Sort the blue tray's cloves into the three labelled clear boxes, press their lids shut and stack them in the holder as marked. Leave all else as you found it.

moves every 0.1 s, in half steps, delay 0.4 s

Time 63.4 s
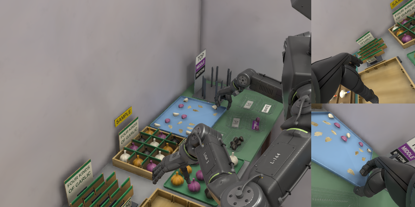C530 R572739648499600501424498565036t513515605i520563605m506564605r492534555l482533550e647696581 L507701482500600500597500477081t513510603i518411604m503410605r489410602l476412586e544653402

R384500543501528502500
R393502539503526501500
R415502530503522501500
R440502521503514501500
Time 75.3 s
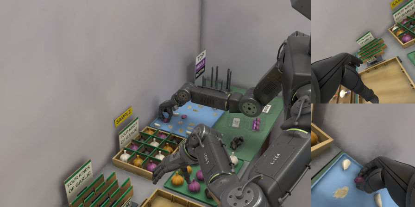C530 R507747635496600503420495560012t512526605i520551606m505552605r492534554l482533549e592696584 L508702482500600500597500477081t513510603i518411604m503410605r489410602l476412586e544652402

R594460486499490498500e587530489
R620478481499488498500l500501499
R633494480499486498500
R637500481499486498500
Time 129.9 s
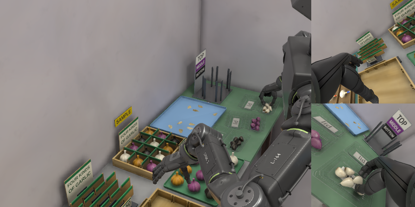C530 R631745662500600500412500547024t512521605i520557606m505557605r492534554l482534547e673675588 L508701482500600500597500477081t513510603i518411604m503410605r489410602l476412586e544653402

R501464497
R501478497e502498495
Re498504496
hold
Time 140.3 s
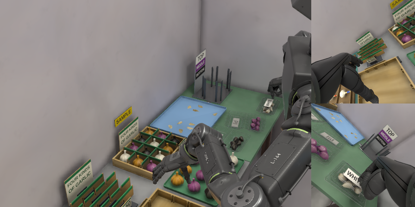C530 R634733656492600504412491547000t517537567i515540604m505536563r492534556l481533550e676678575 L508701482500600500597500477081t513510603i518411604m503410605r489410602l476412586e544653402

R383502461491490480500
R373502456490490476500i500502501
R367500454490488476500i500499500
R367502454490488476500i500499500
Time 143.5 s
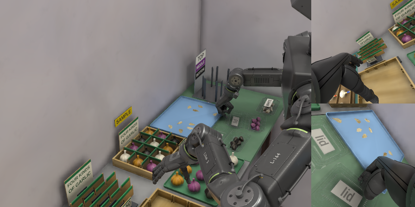C530 R576743634532594490410534529000t517537567i515540604m505536563r492534556l481533550e651679605 L507702482500600500597500477081t513510603i518411604m503410605r489410602l476412586e544652402

R549452483
R551462482
R551472482
R546482485
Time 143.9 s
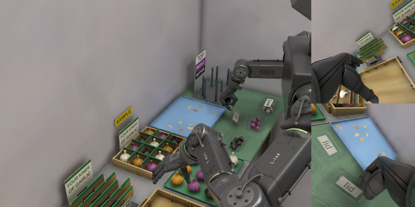C530 R581732633532594490410534529000t517537567i515540604m505536563r492534556l481533550e658672607 L508702482500600500597500477081t513510603i518411604m503410605r489410602l476412586e544653402

R537488489
R509494496
R483502505
R463512511
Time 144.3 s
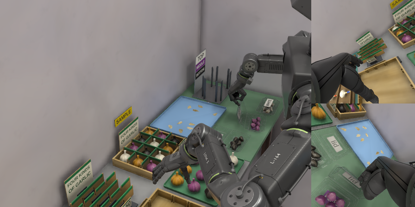C530 R589725630532594490410534529000t517537567i515540604m505536563r492534556l481533550e666669603 L508701482500600500597500477081t513510603i518411604m503410605r489410602l476412586e544653402

R462522512
R477526508
R496526500
R515516494
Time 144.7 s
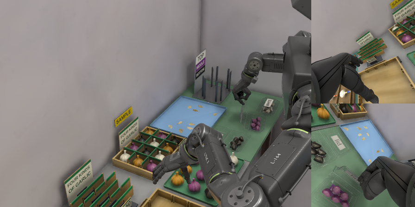C530 R592724629532594490410534529000t517537567i515540604m505536563r492534556l481533550e668668602 L508701482500600500597500477081t513510603i518411604m503410605r489410602l476412586e544653402

R528504490499500503500
R538494486501500508500e538504456
R546488485504500516500e551504437
R553490482507500521500e559504420
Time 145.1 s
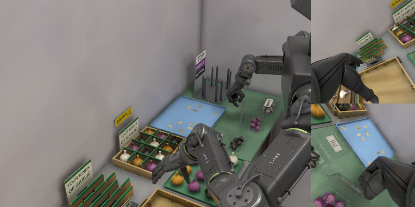C530 R587728631533594490411534529000t517537567i515540604m505536563r492534556l481533550e664670605 L507702483500600500597500477081t513510603i518411604m503410605r489410602l476412586e544653402

R559494481508500523500e558506408
R561502480508500523500e547514395
R559510481508500523500e535522389
R556520483507500521500e522526388
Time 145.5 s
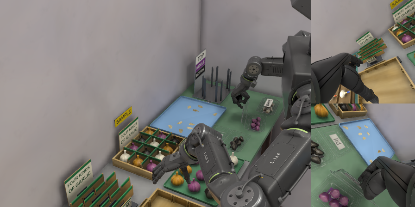C530 R593728629529595490409530529000t517537567i515540604m505536563r492534556l481533550e669670598 L508701482500600500597500477081t513510603i518411604m503410605r489410602l476412586e544653402

R550528485507500521500e511526398
R542530486508500523500e507516414
R535532490508500523500
R527528491509500522500
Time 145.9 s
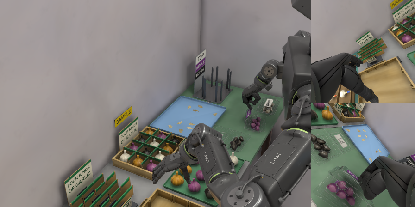C530 R602728626515599495406516530000t517537567i515540604m505536563r492534556l481533550e678672581 L508701482500600500597500477081t513510603i518411604m503410605r489410602l476412586e544653402

R521526493509500520500
R516524496
R509524496501500508500
R506520498
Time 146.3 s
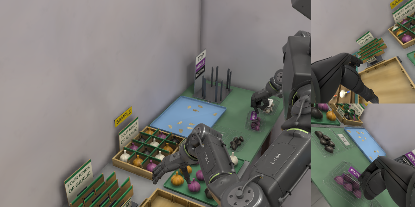C530 R609733623501600499405501530000t517537567i515540604m505536563r492534556l481533550e680675565 L508702482500600500597500477081t513510603i518411604m503410605r489410602l476412586e544653402

R504516498i499503501
R504518498
R502522499499500498500
R503522501
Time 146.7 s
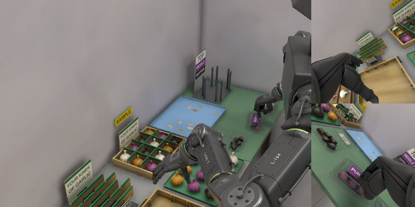C530 R612738623492600503405491530000t517537567i515540604m505536563r492534556l481533550e680676560 L508701482500600500597500477081t513510603i518411604m503410605r489410602l476412586e544653402

hold
R503510501
R503500501
R503486501
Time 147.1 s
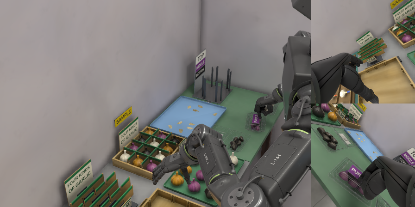C530 R612739622491600503405490530000t517537567i515539604m505536563r492534556l481533550e680676559 L508702482500600500597500477081t513510603i518411604m503410605r489410602l476412586e544653402

R501472502i499505501
R500466500i500501500
R499468498i500499500
R501480497i500501501
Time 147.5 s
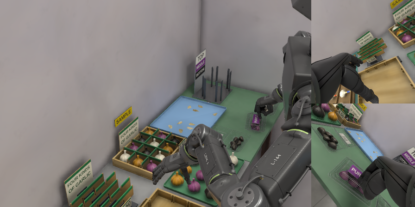C530 R612739622491600503405491530000t517537567i515540604m505536563r492534556l481533550e680676560 L508702482500600500597500477081t513510603i518411604m503410605r489410602l476412586e544653402

Ri500499500
Ri500498499
hold
hold
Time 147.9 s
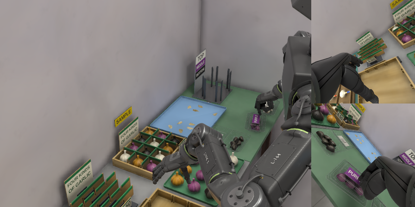C530 R612734622492600503405491530000t517537567i514542605m505536563r492534556l481533550e681674560 L508701482500600500597500477081t513510603i518411604m503410605r489410602l476412586e544653402

hold
R490500496499502498500
R476500489498504494500
R449502478495506489500
R428502468493510483500
R407502459490514481500
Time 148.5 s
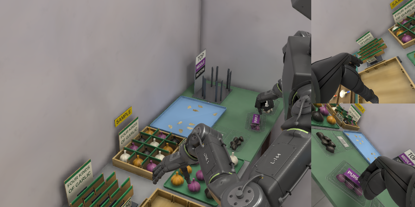C530 R612733622491600503405491530000t517537567i514541604m505536563r492534556l481533550e682673560 L508701482500600500597500477081t513510603i518411604m503410605r489410602l476412586e544653402

R395502453488516477500e438562533
R388502452490516476500e424566541
R388502452489516474500e416562558
R388504452490518476500e412550579
